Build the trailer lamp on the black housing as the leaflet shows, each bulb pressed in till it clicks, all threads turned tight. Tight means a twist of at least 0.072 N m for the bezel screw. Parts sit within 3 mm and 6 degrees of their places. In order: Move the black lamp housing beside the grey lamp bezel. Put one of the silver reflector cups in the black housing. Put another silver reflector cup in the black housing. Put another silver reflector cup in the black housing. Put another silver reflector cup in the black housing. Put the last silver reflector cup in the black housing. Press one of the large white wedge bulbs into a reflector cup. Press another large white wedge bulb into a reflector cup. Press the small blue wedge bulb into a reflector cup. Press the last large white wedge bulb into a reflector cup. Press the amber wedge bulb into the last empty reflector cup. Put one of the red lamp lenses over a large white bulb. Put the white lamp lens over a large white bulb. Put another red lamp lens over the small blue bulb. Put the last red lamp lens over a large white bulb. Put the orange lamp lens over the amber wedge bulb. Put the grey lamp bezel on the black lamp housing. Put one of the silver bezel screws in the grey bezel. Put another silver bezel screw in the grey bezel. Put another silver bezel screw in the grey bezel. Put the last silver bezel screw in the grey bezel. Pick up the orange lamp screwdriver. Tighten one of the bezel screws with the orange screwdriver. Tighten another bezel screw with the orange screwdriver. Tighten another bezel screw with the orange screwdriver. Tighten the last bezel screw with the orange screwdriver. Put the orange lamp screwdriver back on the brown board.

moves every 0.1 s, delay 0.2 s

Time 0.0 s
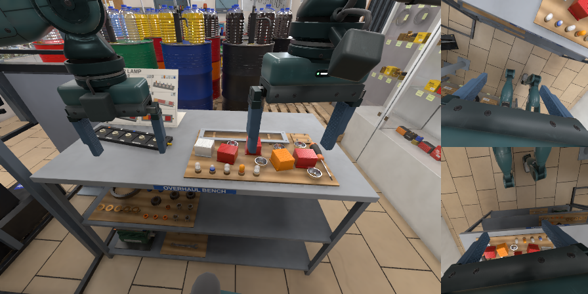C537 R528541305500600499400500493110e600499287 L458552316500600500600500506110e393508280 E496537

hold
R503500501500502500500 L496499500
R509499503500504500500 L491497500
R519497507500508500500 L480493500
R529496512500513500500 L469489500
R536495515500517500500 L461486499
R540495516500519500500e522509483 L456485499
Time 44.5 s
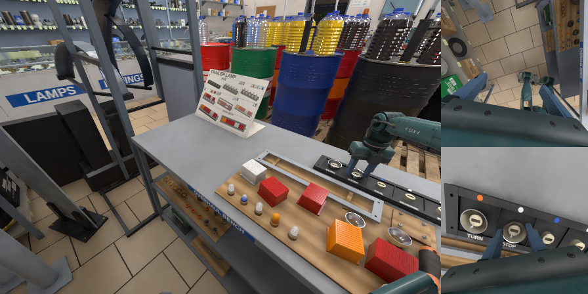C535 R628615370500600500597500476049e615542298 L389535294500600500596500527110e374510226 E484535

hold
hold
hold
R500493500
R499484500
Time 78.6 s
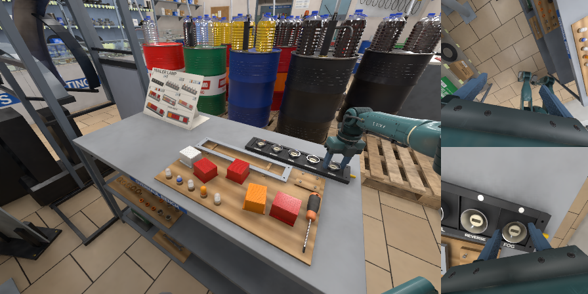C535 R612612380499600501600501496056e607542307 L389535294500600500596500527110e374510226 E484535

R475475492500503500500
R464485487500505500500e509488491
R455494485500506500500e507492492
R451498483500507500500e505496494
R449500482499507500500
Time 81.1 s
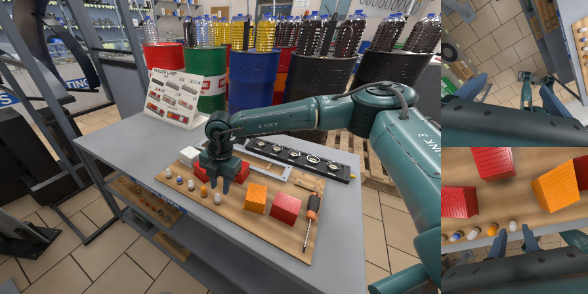C535 R499604340500600500585500447032e570532325 L389535294500600500596500527110e374510226 E484535

hold
hold
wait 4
R500501500
R500503500
R501507500
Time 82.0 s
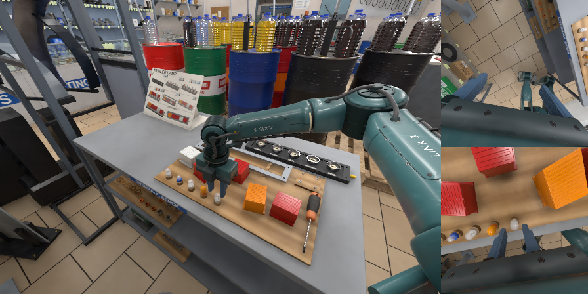C535 R498605340500600500585500447032e569532325 L389535294500600500596500527110e374510226 E484535

R501510500500500501500e501502500
R500513501
R500513501
R500511500
R500506500
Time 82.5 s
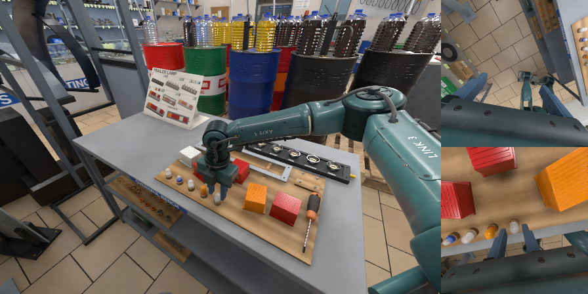C535 R498611340500600500585500447032e569534325 L389535294500600500596500527110e374510226 E484535

hold
R500501500
R500500500500500500468
hold
hold
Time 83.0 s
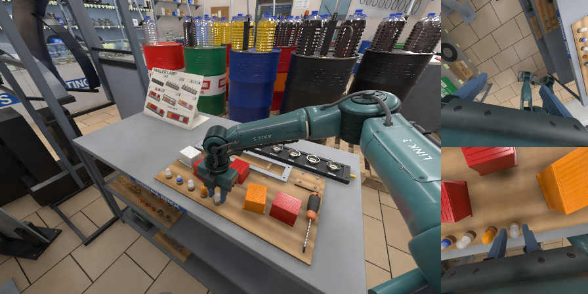C535 R498613340499600500585500447032e569535326 L389535294500600500596500527110e374510226 E484535

hold
hold
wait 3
R500497500
R500491500
R500480500
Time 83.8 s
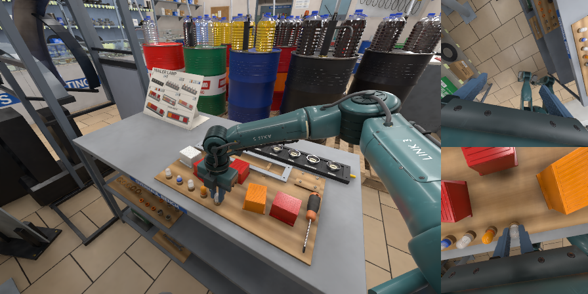C535 R498612340500600500585500447018e569535326 L389535294500600500596500527110e374510226 E484535

R502470501
R511468504
R521472507
R534483512
R544492516
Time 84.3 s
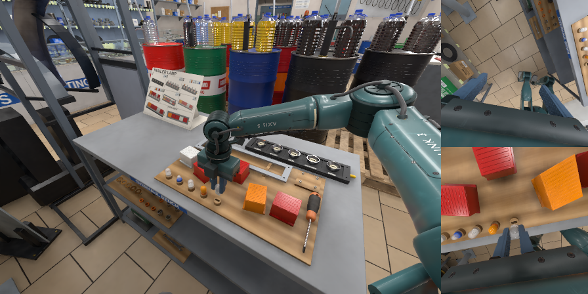C535 R502600341499600500585501447018e575529323 L389535294500600500596500527110e374510226 E484535

R550498517e537500485
R552499518e536500483
R552500518
R551500518
R551500518
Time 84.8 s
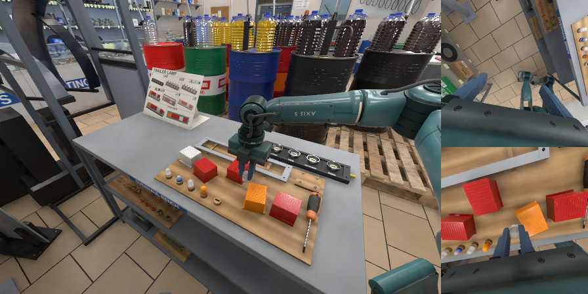C535 R526596350499600500585501447018e594529315 L389535294500600500596500527110e374510226 E484535

R551500518
R551500518500501499500
R551500518
R551500518
R551500518e513501487
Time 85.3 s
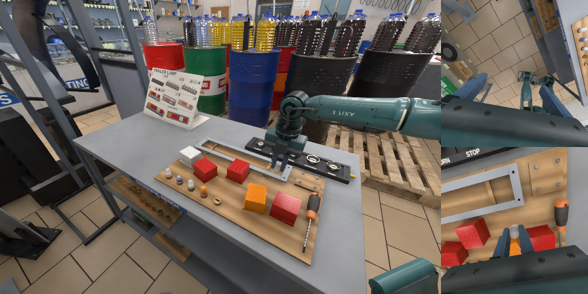C535 R553596360499600500584501446018e607533306 L389535294500600500596500527110e374510226 E484535

R551499518
R551499518
R551500517
R551500517
R551499517
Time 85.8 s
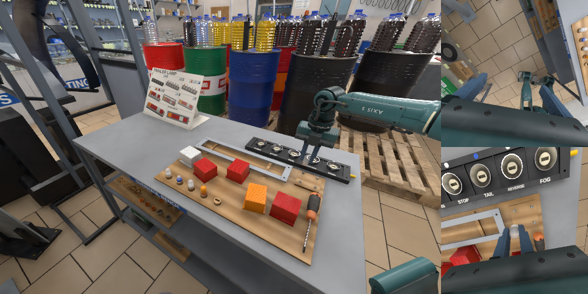C535 R581596369499600500584501446018e612534301 L389535294500600500596500527110e374510226 E484535

R550500517500500499500
R546505516
R539510515
R527517510
R514522506
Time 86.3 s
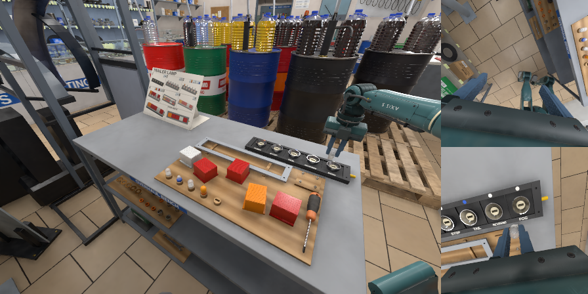C535 R607597378499600499584501446018e609537304 L389535294500600500596500527110e374510226 E484535

R505518502
R500510501500500500500
R500504500
hold
hold
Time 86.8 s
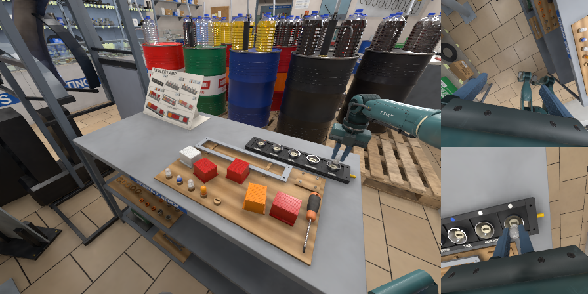C535 R613605380499600500584500446018e607540306 L389535294500600500596500527110e374510226 E484535

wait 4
R499501501
R499503501
R499506500
R500508500
R500509500
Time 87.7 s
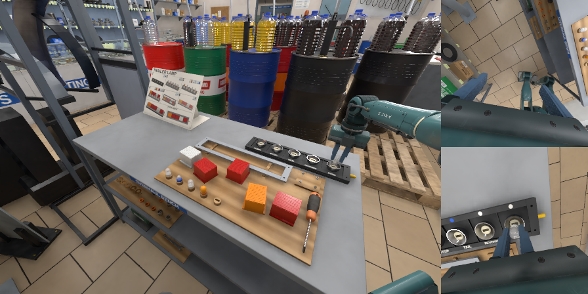C535 R612607381499600500584501446018e607540307 L389535294500600500596500527110e374510226 E484535

R500510500
R500510500
R499510500
R499508500
R499508500e498500503
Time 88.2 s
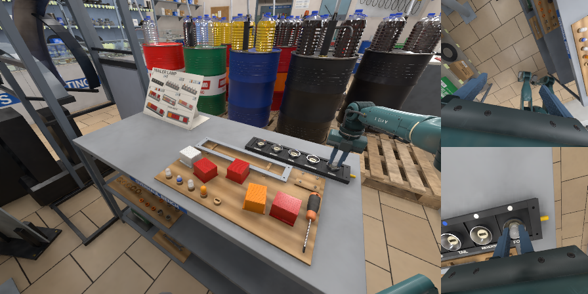C535 R612611381499600500584501446018e606542307 L389535294500600500596500527110e374510226 E484535

R500509500
R500510500
hold
R499509500
R499508500
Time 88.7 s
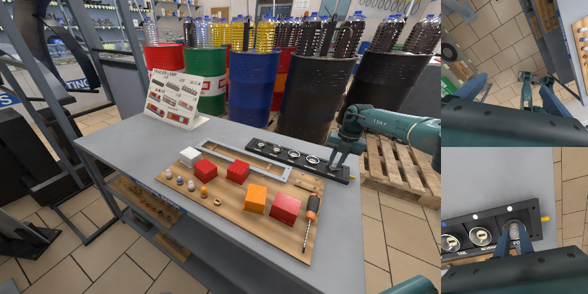C535 R613612381499600500584501446018e606543308 L389536294500600500596500527110e374510226 E484535

R499506500
R499502500
R499499500
R499497500
R499496500
R499496501
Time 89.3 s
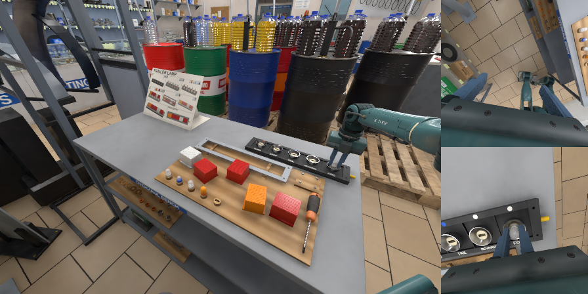C535 R612612380499600500584501446018e606542307 L389535294500600500596500527110e374510226 E484535

R499497501
hold
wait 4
R499499500
R499500500
R500501500
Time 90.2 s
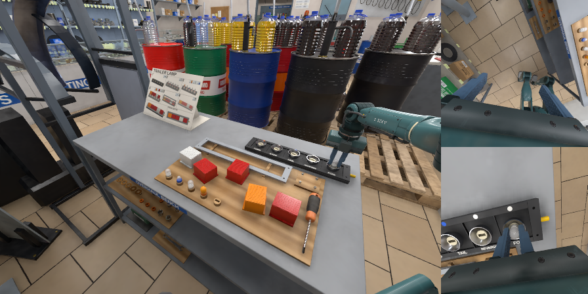C535 R612611381499600500584500446018e606542307 L389535294500600500596500527110e374510226 E484535

R500502500500500500514
hold
hold
hold
hold
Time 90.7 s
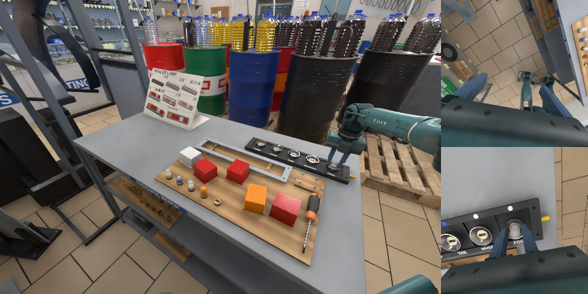C535 R612612381499600500584501446032e606542307 L389536294500600500596500527110e374510226 E484535

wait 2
R500495499
R500488500
R500480500
R500476500
R500479500
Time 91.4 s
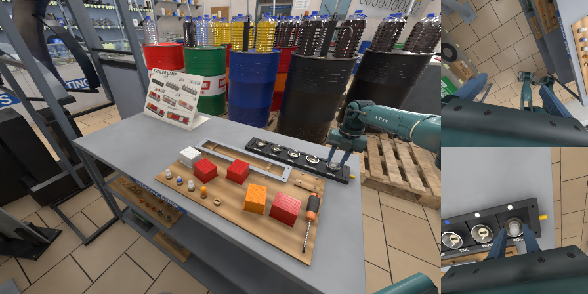C535 R612607381499600500584500446032e607540307 L389536294500600500596500527110e374510226 E484535

R500485500
R500492500
hold
hold
hold
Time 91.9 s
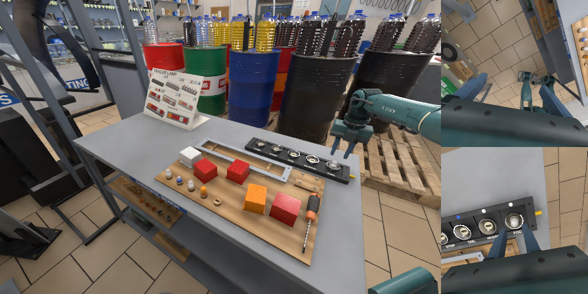C535 R612600381499600500584500446032e607538306 L389536294500600500596500527110e374510226 E484535

B503503503
B512509511
B522518521
B530524529
B531526530
B527522526
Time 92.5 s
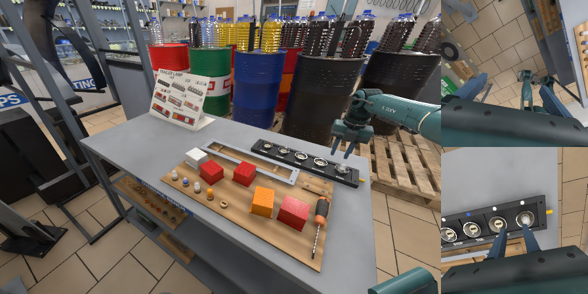C535 R612601381499600500584501446032e607538306 L389535294500600500596500527110e374510226 E484535

B517514516
B508507508
B511507511
B522514521
B533522531
